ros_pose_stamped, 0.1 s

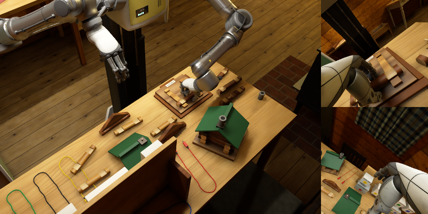R 403 -393 476, 0 0 -100, 100 0 0, 104, tips 9 -10 133, 25 112 135, 7 113 135, -11 113 131. L 416 11 36, -1 1 -100, 100 -1 -1, 37, tips 14 -24 134, 26 -77 135, 6 -77 135, -11 -43 71. Base. Camera 1086 -797 1194, -48 43 -77, 67 74 0
right_pose: {position: {x: 0.4027, y: -0.3932, z: 0.4761}, orientation: {x: -0.707, y: -0.707, z: 0.000, w: 0.002}}
right_gripper: {position: 0.1037}
right_thumb: {thumb_x: 0.0088, thumb_y: -0.0100, thumb_z: 0.1331}
right_index: {index_x: 0.0249, index_y: 0.1122, index_z: 0.1349}
right_middle: {middle_x: 0.0065, middle_y: 0.1127, middle_z: 0.1353}
right_ring: {ring_x: -0.0114, ring_y: 0.1131, ring_z: 0.1313}
left_pose: {position: {x: 0.4162, y: 0.0108, z: 0.0361}, orientation: {x: -0.712, y: -0.702, z: 0.000, w: 0.006}}
left_gripper: {position: 0.0366}
left_thumb: {thumb_x: 0.0143, thumb_y: -0.0244, thumb_z: 0.1336}
left_index: {index_x: 0.0257, index_y: -0.0772, index_z: 0.1355}
left_middle: {middle_x: 0.0065, middle_y: -0.0772, middle_z: 0.1351}
left_ring: {ring_x: -0.0107, ring_y: -0.0433, ring_z: 0.0709}
base: {forward: 0.0000, left: 0.0000, turn_left: 0.000}

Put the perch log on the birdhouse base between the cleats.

right_pose: {position: {x: 0.4028, y: -0.3934, z: 0.4760}, orientation: {x: -0.707, y: -0.707, z: 0.000, w: 0.001}}
left_pose: {position: {x: 0.4163, y: 0.0107, z: 0.0402}, orientation: {x: -0.712, y: -0.702, z: 0.000, w: 0.006}}
left_gripper: {position: 0.0365}
left_thumb: {thumb_x: 0.0142, thumb_y: -0.0240, thumb_z: 0.1336}
left_index: {index_x: 0.0252, index_y: -0.0771, index_z: 0.1355}
left_middle: {middle_x: 0.0065, middle_y: -0.0776, middle_z: 0.1351}
left_ring: {ring_x: -0.0107, ring_y: -0.0434, ring_z: 0.0711}
base: {forward: 0.0001, left: 0.0000, turn_left: 0.000}
